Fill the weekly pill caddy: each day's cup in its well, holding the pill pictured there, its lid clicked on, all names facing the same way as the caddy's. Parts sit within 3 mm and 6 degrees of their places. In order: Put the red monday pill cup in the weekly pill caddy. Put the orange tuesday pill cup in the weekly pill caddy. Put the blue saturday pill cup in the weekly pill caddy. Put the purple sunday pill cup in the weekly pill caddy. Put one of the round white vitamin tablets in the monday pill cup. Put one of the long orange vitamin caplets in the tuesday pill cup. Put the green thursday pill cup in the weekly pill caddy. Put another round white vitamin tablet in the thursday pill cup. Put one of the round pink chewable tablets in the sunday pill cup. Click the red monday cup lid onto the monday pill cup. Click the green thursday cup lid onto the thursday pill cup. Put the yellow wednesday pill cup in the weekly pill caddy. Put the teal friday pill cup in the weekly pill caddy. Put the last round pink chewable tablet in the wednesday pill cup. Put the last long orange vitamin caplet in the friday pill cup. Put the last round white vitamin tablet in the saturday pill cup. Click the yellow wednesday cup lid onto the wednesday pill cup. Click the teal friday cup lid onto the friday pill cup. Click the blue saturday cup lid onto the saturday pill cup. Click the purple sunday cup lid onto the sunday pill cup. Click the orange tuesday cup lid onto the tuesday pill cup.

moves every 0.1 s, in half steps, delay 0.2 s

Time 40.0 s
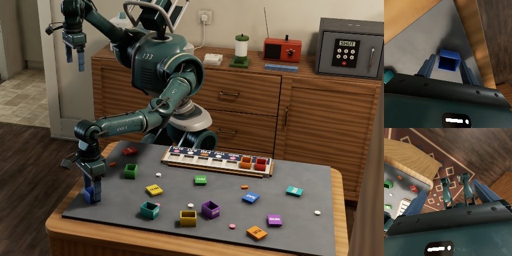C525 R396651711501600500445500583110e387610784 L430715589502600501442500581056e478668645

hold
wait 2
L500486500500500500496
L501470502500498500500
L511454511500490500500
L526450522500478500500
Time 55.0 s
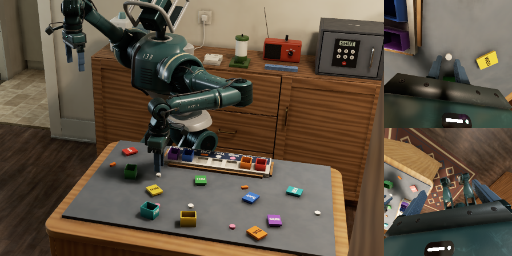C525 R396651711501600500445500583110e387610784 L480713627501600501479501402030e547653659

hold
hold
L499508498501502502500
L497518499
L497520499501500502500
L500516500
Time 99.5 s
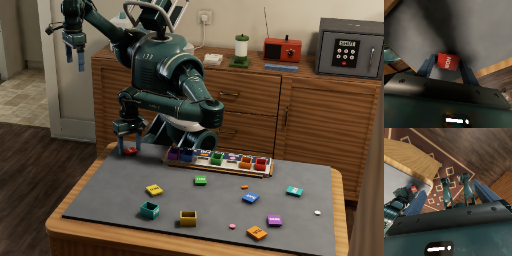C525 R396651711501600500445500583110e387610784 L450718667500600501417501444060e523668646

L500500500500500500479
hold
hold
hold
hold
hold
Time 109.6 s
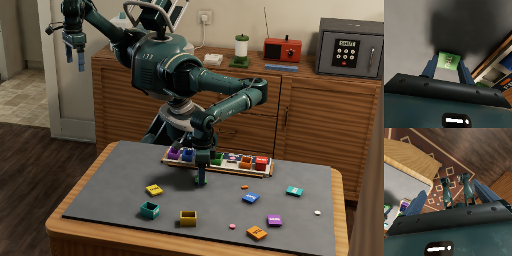C525 R396651711501600500445500583110e387610784 L516716619502600500491500600047e563657676

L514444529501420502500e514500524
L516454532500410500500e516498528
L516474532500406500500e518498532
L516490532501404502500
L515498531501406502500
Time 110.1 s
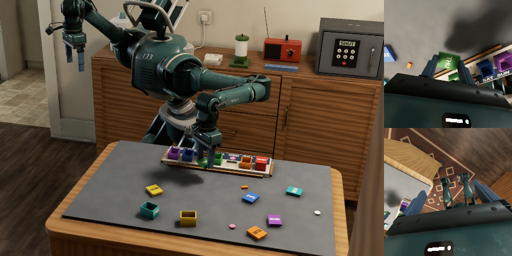C525 R396651711501600500445500583110e387610784 L519703626501600500429501571047e567657684

L516500532500404500500
L516500532500406500500e515496537
L516500532501406502500e512500534
L516500532503406501500e513498536
L515500531502408499500e509490533
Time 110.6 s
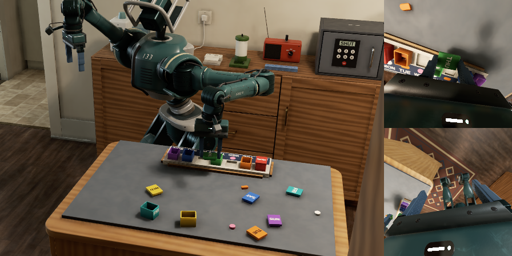C525 R396651711501600500445500583110e387610784 L524702635500600500401500489047e572655693

L517500530500404500500e509488537
L518502532500406500500e511492541
L515506531500414500500e506490536
L510510524501426502500e504490531
L507514517503448501500e504498520
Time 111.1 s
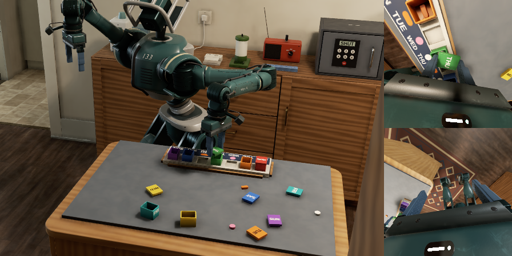C525 R396651711501600500445500583110e387610784 L528703643500600500445500416047e574652704

L506514510502466499500
L504508505500484500500
hold
hold
hold
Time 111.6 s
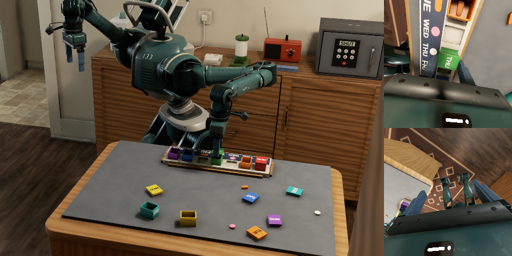C525 R396651711501600500445500583110e387610784 L530705647499600501479501402047e575652707

L497504499
L496508500
L497512499
L499514498500498500500
L500516500
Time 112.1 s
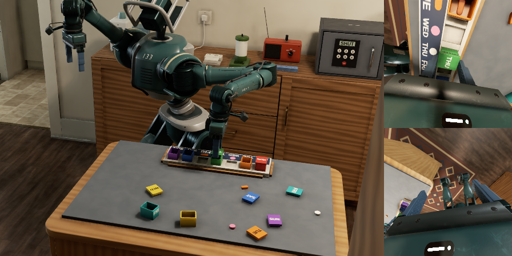C525 R396651711501600500445500583110e387610784 L529707647499600501478501402047e575652706

L500514500
L500514500
L500518500
L500518500
L500520500
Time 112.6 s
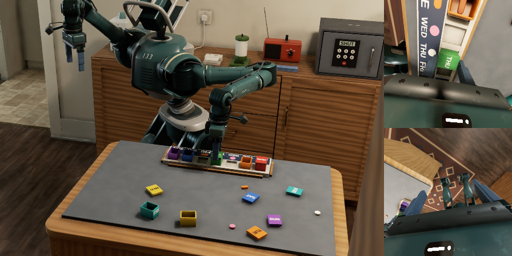C525 R396651712501600500445500583110e387610784 L529709647499600500479500402047e575652706

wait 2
L500514500
L500508500
L500504500
L500502500500500500510
L500502500500500500509
L500500500
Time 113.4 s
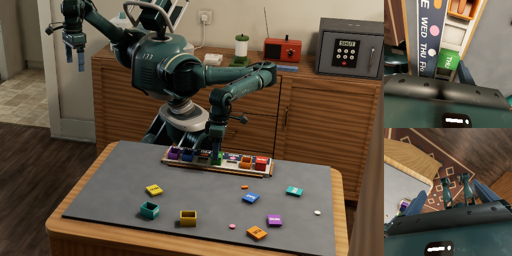C525 R396651711501600500445500583110e387610784 L529709647499600501479501402052e575652706

hold
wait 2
L500486500
L499474498500502500500e498500496
L495464487500506500500e498500486
L486462471500514500503e494500466
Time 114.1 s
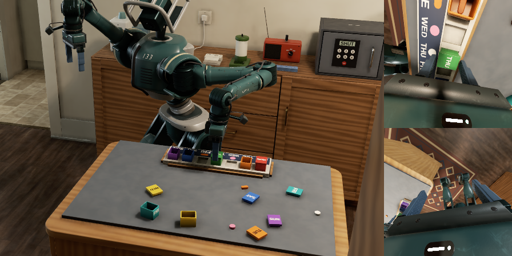C525 R396651711501600500445500583110e387610784 L529707646499600501479501402056e575651706

L475474445500524500500
L464490420500534500500
L455498402500542500500
L449498389499548498500
L448500385499550498500
